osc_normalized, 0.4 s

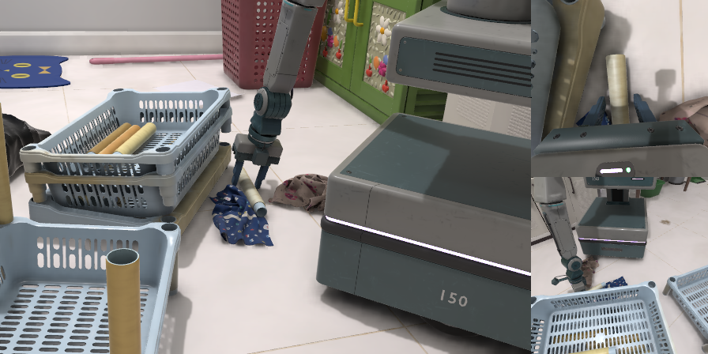R 564 -131 22, 25 -1 -97, -74 -65 -18, 50. Camera -62 1146 672, 38 -83 -41, -90 -44 7

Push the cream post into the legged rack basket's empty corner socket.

[-0.002, 0.000, -0.002, 0.000, 0.000, 0.000, 0.82]
